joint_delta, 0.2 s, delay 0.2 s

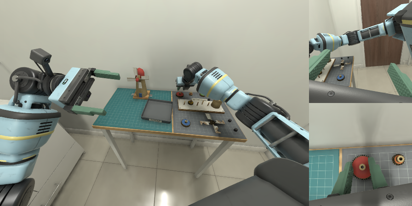R joints 99 38 -56 65 48 -73 -145, 741 -384 61, 52 -12 -85, -23 -97 0, 30. L joints 84 16 -23 93 -59 86 -63, 473 27 297, -40 -91 -7, -86 40 -31, 110. Torso joints 353. Head -17 41. Camera 213 -25 462, 72 -22 -66, -29 -96 0

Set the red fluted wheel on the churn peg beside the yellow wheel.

R487498498496494516502494 E499500
